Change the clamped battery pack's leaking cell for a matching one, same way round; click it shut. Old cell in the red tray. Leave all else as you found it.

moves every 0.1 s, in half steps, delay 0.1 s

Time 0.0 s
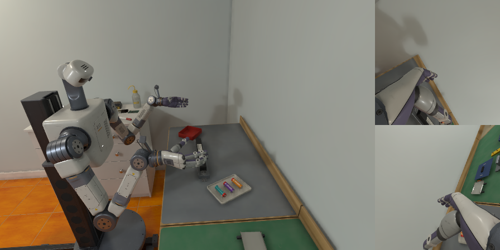C526 R503607421581484556557509419096t515488623i521606624m504606625r487607622l472604602e404683407 L482612570551483416414485451096t515512623i521394624m504394625r487393622l472396602e383676572

hold
R500496500 L500496500
R500484500e500484500 L500484500e500484500
R500466500e500466500 L500466500e500466500
R500450500e503452500 L500450500e501452501
R499442499e511450501 L499442499e502448506
R500446500e508452501 L500446500e502450506
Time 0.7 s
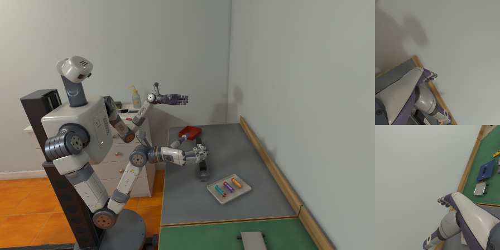C526 R503601421581484556557509419096t515488623i521606624m504606625r487607622l472604602e405677407 L482606570551483416414485451096t515512623i521394624m504394625r487393622l472396602e383670572

R500452500e503454500 L500452500e501454501
R500456500e500454500 L500456500e501456499
R500456500e500456500 L500456500e499456499
R500458500e497456500 L500458500e499456499
R500460500e494456500 L500460500e497456497
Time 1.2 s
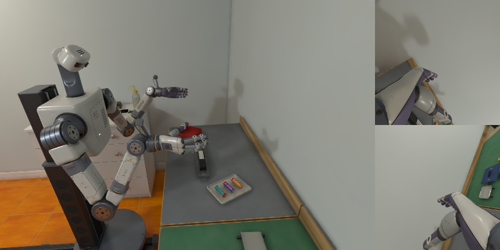C526 R503589421581484556557509419096t515488623i521606624m504606625r487607622l472604602e406666407 L482593570551483416414485451096t515512623i521394624m504394625r487393622l472396602e384658573

R500468500e486460499 L500468500e495460491
R500482500e487474501 L500482500e496474493
hold
hold
hold
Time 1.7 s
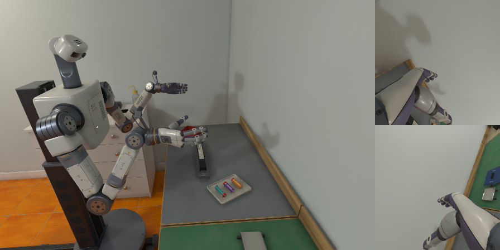C526 R503583421581484556557509419096t515488623i521606624m504606625r487607622l472604602e404658407 L482587570551483416414485451096t515512623i521394624m504394625r487393622l472396602e383651572

hold
hold
B500500497
B500500487
B500500470
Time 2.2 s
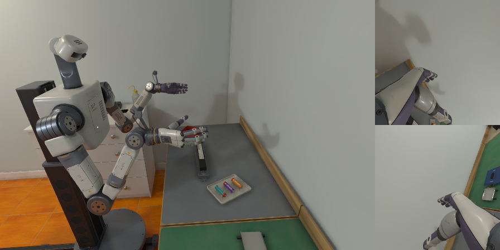C526 R503583421582484555557509418096t515488623i521606624m504606625r487607622l472604602e404658407 L482587569551483416414485451096t515512623i521394624m504394625r487393622l472396602e383651572

B500500453
R500500497 B500500440
B500500433
B500500431
B500500435
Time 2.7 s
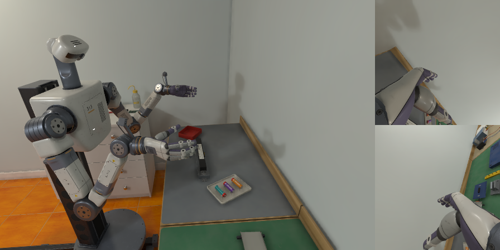C526 R492583397590484541542509410096t515488623i521606624m504606625r487607622l472604602e392658400 L497587547536483408407485467096t515512623i521394624m504394625r487393622l472396602e400651566

B500500444
B500500459
B500500476
hold
hold
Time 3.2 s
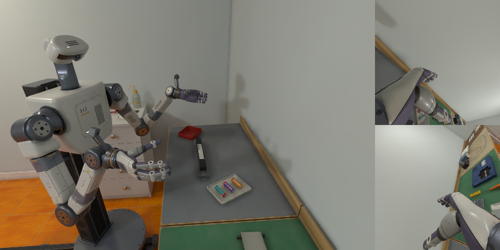C526 R476583374596484524526509404096t515488623i521606624m504606625r487607622l472604602e379658395 L508587520519483403402485484096t515512623i521394624m504394625r487393622l472396602e416651557

hold
hold
hold
hold
Lr500501500
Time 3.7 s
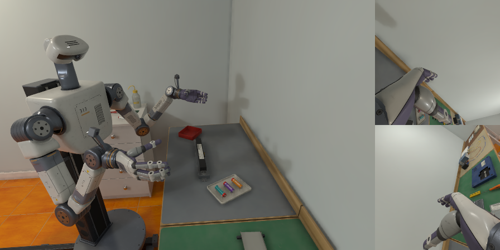C526 R476582374596484524526509404096t515488623i521606624m504606625r487607622l472604602e379658395 L508587521519483403403485484096t515512623i521394624m504394625r487393622l472396602e416651557

Li501500500m501500500r500518501l500505503
Li502500500r501547490l503533506
Li502500500m502500500r502562461l507560489
Lr502543450l507556460
Lr501516459l502528455
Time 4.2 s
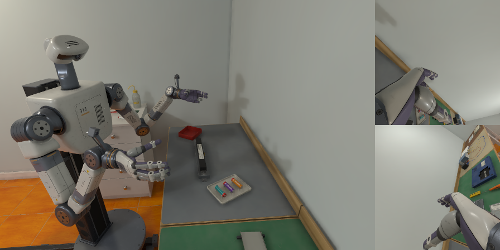C526 R476582374596484524526509404096t515488623i521606624m504606625r487607622l472604602e379658395 L508587521519483403403485484096t515512623i523395624m506394625r489454596l477447601e416651557

Lr501502481l500503472
hold
Rt500504501i500496501m500495500r500495500l500497502 Lt500496501i500506501m500505500r500500498l501500496
R502504509497498503500t500512501i500488501m500488500r500488500l500491505e494500490 L500502503503500500500t500488501i500515501m500512500r500500499
R506510519493494504500i500486501m500488500r500488500e484498476 L498506507508500501500t500488501i501514501m500512500
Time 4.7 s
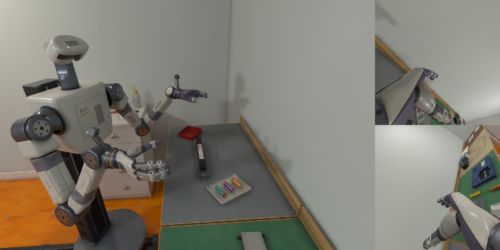C526 R476583375596484524526509404092t515493624i521600626m504601625r488601622l472601604e379658395 L508587521519483403403485484091t515507624i523402626m506400625r490460567l479461561e416651557

R513522539485488508500t500512500i500489500m500488500r500488500l501491504e475496460 L496514511518500500500t500487500i501511500m500512500
R519534558481484512500t500512500i500489500m500488500r500488500l501490503e474496459 L495522518527500497500t500488500i500511500m500512500
R524544578475480517500t500513500i500489500m500488500r500488500l500490502e479494465 L493530525539500495500t500487500i500511500m500512500
R529550590471476518500t500511500i500490500m500489500r500489500e488492468 L492538531547500496500t500487500i500511500m500512500
R531552598466472519500t500511500i500496500m500498500r500495500l500495500 L491542535555500496500t500489500i500512500m500512500
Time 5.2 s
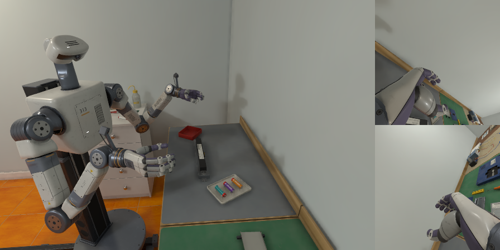C526 R480590388593497537537497407056t515511624i521582626m504583625r488583622l472586609e374657388 L507593525519504402402491481055t515489624i524420626m506417625r490460566l479461560e414648563

R532552597466472519500t500501500i500497500m500497500r500497500 L491544535558498496500t500490500i500507500m500512500
R532552600468472521500t500508499i500494499m500496499l500496500 L491544535558498496500t500492500i500506500m500505500
R532554597468472521500t502524494i500484497m500490498e530482473 L491546532558500496500t500497500m500504500
R532552600468472521500t500499500i500501500m500499500e538478474 L491546532558500496500t500497500i500503500
R534554598466472519500i500506501 L490544531557500495500t500494499i499505499m500505499r500500499l500500499
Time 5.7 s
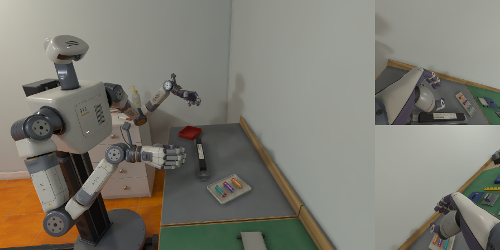C526 R488605413580525555559481422025t516530622i521568624m504574624r488578622l472580609e377654382 L505606534520549415402504479031t515476624i524431626m506430625r490460566l479461560e410640576

R532552600466472519500 L490544531557500495500t500498500i500501500m500501500
R532552600468472521500 L490548531558500496500i500499500
R534552601468472521500e571472504 L488548529558498496500
R535554600468472521500e574470512 L488550529557498495500t500501500r500500501
R534554601466472519500e577466520 L490548528557500495500
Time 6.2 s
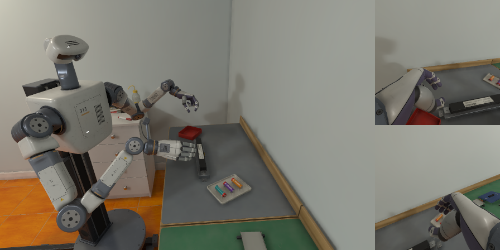C526 R495619439560553560579474445046t515517624i521577625m504577625r488578622l472580609e391649381 L502618543523583449403517483027t515474624i524432626m506432625r490460565l479461559e404633583

R534552601466474519500e576464532 L490550528558500496500
R535552603466474519500 L490548528555500496500
R535552603468472521500 L490548525554500498500
R533554604468472521500 L492542521546500497500
R533554604468472521500e577448563 L493536517537498497500
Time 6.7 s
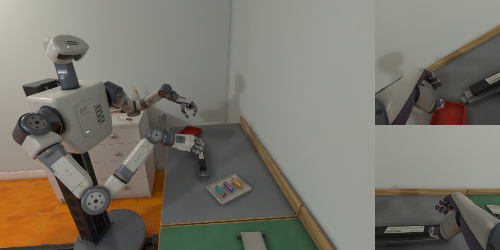C526 R503633464535578552593477473046t515517624i521577625m504577625r488578622l472580609e410640389 L500631551526596492404526494028t515474624i524432626m506432625r490460566l479461559e398629587

R532554605466474519500e582428556 L495524512527500497500
R533552604468474518500e587406553 L497516508517500498500
R530556594472476517500e579400553 L498508504
R527560575475480514500e562408555
R516562545484488509500e537438539 L500500500500500500500
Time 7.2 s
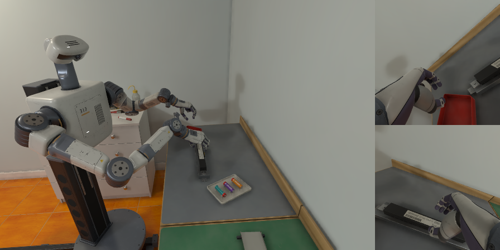C526 R510648488511593534599489499046t515517624i521577625m504577625r488578622l472580609e430621403 L499636554528596509404528498028t515474624i524432626m506432625r490460566l479461559e396628588

R507558520e517468519
R501552504e507486502
R501538501t500505500i500495500m500496500r500495500l500495500e506488500
R500524500t500513500i500488500m500488500r500488500l500488500e504492499
Ri500488500m500488500r500488500l500488500
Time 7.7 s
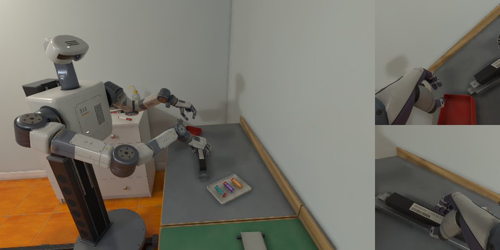C526 R511660492508595529600491503040t515519624i521574626m504575625r488575622l472577609e435612408 L499635554528596509404528498028t515474624i524432626m506432625r490460566l479461559e396628588

Rt500511500i500488500m500488500r500488500l500488500
Rt501514496i500492497m500498498r500497499l500499500
Rt503533487i499484494m500495496r500494498l501499500
Rt506547476i499477490m500491495r500496498
Rm501489496r501493498l501497499
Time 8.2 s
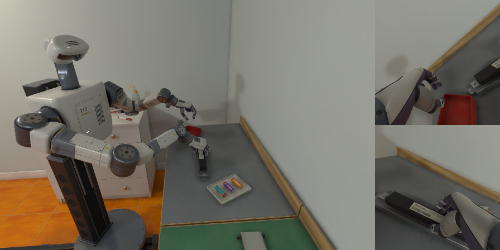C526 R511661492507595530600491504028t515525624i521568625m504569625r487568622l472569610e435612408 L499636554528596509404528498028t515474624i524432626m506432625r490460566l479461559e396628588

R500500500t506545477i499473490m501486495
hold
Rt505545477l500497500
hold
R500494500
R500482500
R500464500
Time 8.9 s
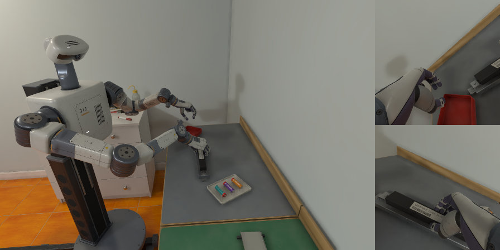C526 R511661492507595529600491504027t515526624i521569625m504569625r488569622l472569609e435612408 L499636554528596509404528498028t515474624i524432626m506432625r490460566l479461559e396628588

R500442500
R495438486e511466477
R493442458499500499500i499472489r500493498l500497500e512452447
R487454426497500497500e502458418
R482470398497500497500e485486401
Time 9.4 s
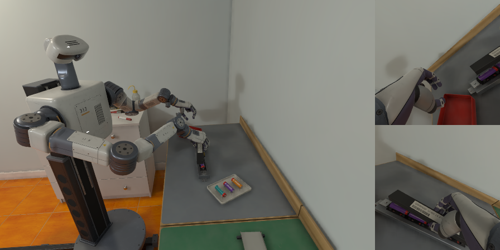C526 R510648487508595529599490503027t517526624i521569626m504568625r487567622l472566609e437605403 L499636554528596509404528498028t515474624i524432626m506432625r490460566l479461559e396628588

R477482384497502497500l501497499
R477486381496502496500
R477486384498500494500
R477488384496500496500e452486398
R477488384496500496500 L500500497
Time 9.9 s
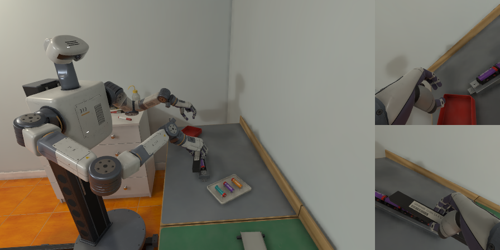C526 R505644459513596527599486503027t517526624i522569626m504568625r487566622l473564609e430604378 L499636554528596509404528498028t515474624i524432626m506432625r490460566l479461559e396628588

R477486381496500496500 L502502490
R477488381498500494500t502545477m500488496l500499500 L506506479
R479486383e433480418 L511512464497500500500
R479486383497500497500e430476423 L516518446496500498500
R477486384496500496500e428474430 L520524426494500500500
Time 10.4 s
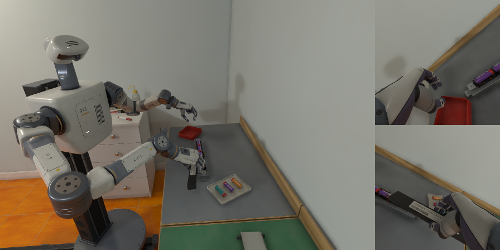C526 R499640427517596524598482503027t517526624i522569626m504568625r487566622l472565609e412599351 L501638547528596507404528498028t515474624i524432626m506432625r490460566l479461559e400629587

R477486384498500494500e423474434 L524526415493502498500
R477488381498500494500 L525528411493502498500
R477488381496500496500 L522526416493502498500
R477486381496502496500 L517522429
R477484381496502496500t501545477r501494498l501498500 L513516448494500500500
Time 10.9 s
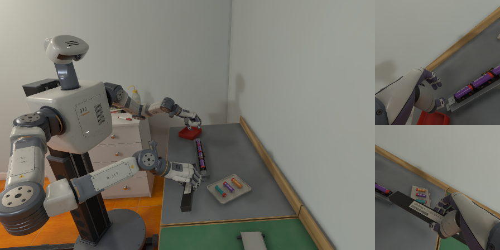C526 R494637400521595521597477503027t517526624i522569626m504568625r487566622l472565609e396594339 L506644529529596502404529497028t515474624i524432626m506432625r490460566l479461559e411634582

R477486384498500494500 L509510465
R478486388498500494500e429472472 L505506482
R480488393e438472478 L503504492
R484490413497502497500e451476484
R488494438e468488491 L500500500
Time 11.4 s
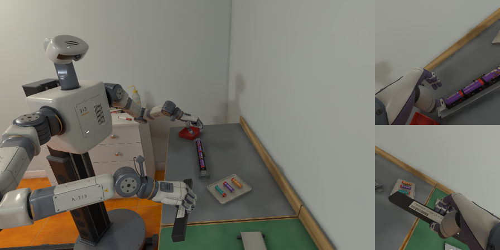C526 R489634372525595519596473503027t516526624i522569626m504568625r487566622l473565609e378588331 L508646522529596501404529497028t515474624i524432626m506432625r490460566l479461559e415638576

R494496466499500499500
hold
hold
hold
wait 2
L502504487500500503500t500501500
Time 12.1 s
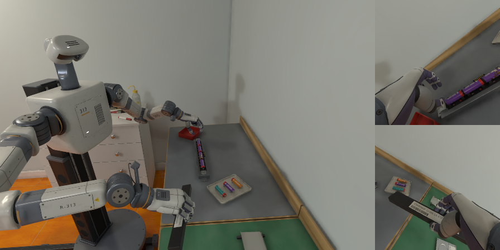C526 R488633366527595518596472503027t516526624i522569626m504568625r487566622l473565609e374586330 L508645522529596501404529497028t515474624i524432626m506432625r490460566l479461559e415638576

Rt500545477l502498499 L503506470501500504500
L506510441499500508500
L509514417501500513500
Rl501499500 L515520396499500517500
L515522388500500518500
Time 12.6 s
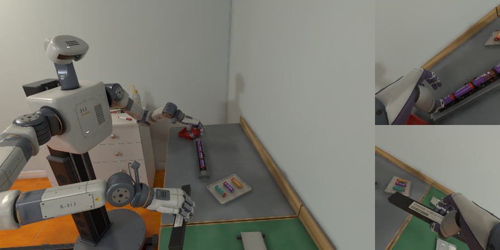C526 R488633366526595518596473503027t515526624i522569626m504568625r487567622l473565609e374586330 L509648512524597501403524496029t515475624i524432626m506432625r490460566l479461559e423641568

L514522383500500518500
L512524390499500517500
L509536417498500513500
L506550452499502508500e506508468
L503550482
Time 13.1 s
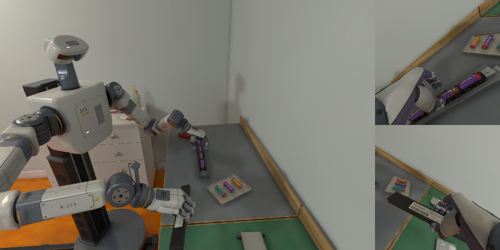C526 R488633366526595518596473503027t515526624i522569626m504568625r487567622l473566609e374586330 L512654486510600500401510496029t515475624i524432626m506432625r490460566l479461559e437647544

L500540497t500495500i500505500m500505500
L499524501
Lt500495500i500506500m500505500
Lt500496500i500506500m500505500
Lt500496500i500506500m500505500
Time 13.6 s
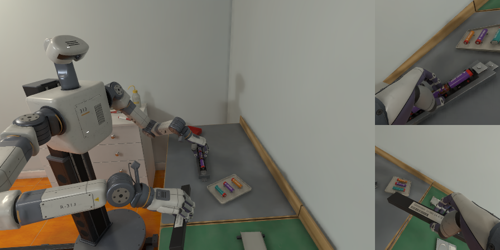C526 R488633366526595518596473503027t515526624i522569626m504568625r487567622l473566609e374586330 L512662483508600500400508497019t515471624i524437626m506436625r490460566l479461559e436648543

R500500500 Lt500496500i500501500m500501500
Lt501491498i499506498m500505498r500499499
Lt503473489i497515494m499513493r500500498l500500498
L500502500t505459478i496523490m499521488r500500497l501500497
Lt506455474i496525489m499522488r500500497
